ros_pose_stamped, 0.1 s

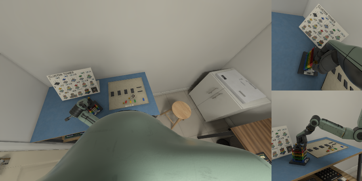R 473 361 158, 0 -1 -100, 95 32 0, 6, tips 19 38 148, 21 74 150, 8 52 90, -13 49 79. Base. Camera 98 -13 941, 52 -11 -85, -20 -98 0
pose: {position: {x: 0.4731, y: 0.3612, z: 0.1583}, orientation: {x: 0.585, y: 0.811, z: -0.003, w: 0.003}}
gripper: {position: 0.0059}
thumb: {thumb_x: 0.0194, thumb_y: 0.0381, thumb_z: 0.1484}
index: {index_x: 0.0210, index_y: 0.0742, index_z: 0.1499}
middle: {middle_x: 0.0075, middle_y: 0.0520, middle_z: 0.0898}
ring: {ring_x: -0.0133, ring_y: 0.0486, ring_z: 0.0795}
base: {forward: 0.0000, left: 0.0000, turn_left: 0.000}

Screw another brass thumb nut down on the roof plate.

pose: {position: {x: 0.4730, y: 0.3605, z: 0.1582}, orientation: {x: 0.532, y: 0.847, z: 0.000, w: 0.001}}
gripper: {position: 0.0043}
thumb: {thumb_x: 0.0194, thumb_y: 0.0371, thumb_z: 0.1484}
index: {index_x: 0.0210, index_y: 0.0702, index_z: 0.1499}
middle: {middle_x: 0.0074, middle_y: 0.0522, middle_z: 0.0901}
ring: {ring_x: -0.0133, ring_y: 0.0488, ring_z: 0.0791}
base: {forward: 0.0000, left: -0.0001, turn_left: 0.000}
